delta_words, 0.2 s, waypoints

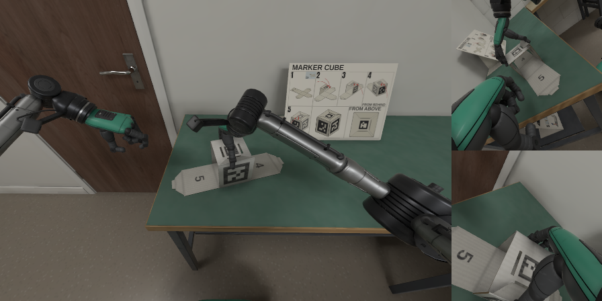R 4 353 371, 0 100 0, -22 0 98, 96, tips 15 -23 117, 21 107 124, 4 107 124, -12 104 121, -28 101 104. L -274 339 353, 15 99 1, -99 15 -8, 27, tips 17 -18 106, 16 -76 107, 6 -44 75, -10 -40 67, -21 -39 60. Base. Head 0 34. Camera 1258, 0 69 72, 100 0 0

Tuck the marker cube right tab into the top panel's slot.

R right 1 away 1 cw 9 tipright 1t500500500i499498501m500500500r500499501l500500500 L right 0 close 1t500500500i500500500m499500500r500499500l499501501 B500500500 E500500
